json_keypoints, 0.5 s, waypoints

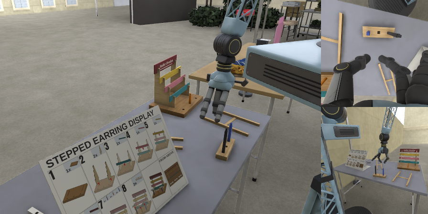R 481 40 173, -4 5 -100, -60 79 7, 21, tips 0 -23 175, 30 125 157, 0 21 178, -30 125 157. Base. Camera -296 690 662, 81 -39 -44, -43 -90 1
{"arm": {"points": [486.3, 34.4, 293.0, 494.0, 24.0, 171.9, 468.9, 56.9, 174.6], "thumb": [0.0, -23.4, 175.3], "index": [30.3, 124.8, 156.7], "middle": [0.0, 21.4, 177.7], "ring": [-30.3, 124.6, 157.0]}, "base": [0.0, 0.0, 0.000]}

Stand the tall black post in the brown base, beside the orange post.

{"arm": {"points": [391.6, 58.0, 296.6, 399.0, 48.3, 175.4, 373.5, 81.3, 178.4], "thumb": [0.0, -24.2, 175.2], "index": [30.3, 125.1, 156.9], "middle": [0.0, 21.3, 177.7], "ring": [-30.3, 124.5, 157.0]}}
